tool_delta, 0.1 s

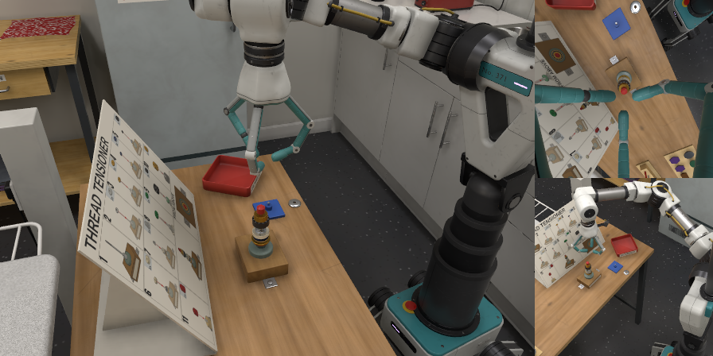R -3 440 632, 0 100 0, 72 0 -69, 27, tips 0 -19 167, 17 10 167, -17 10 167. Camera 640, 1 58 81, 100 -1 0

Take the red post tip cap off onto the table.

R494504519500500498501t500500500i500500500m500500500
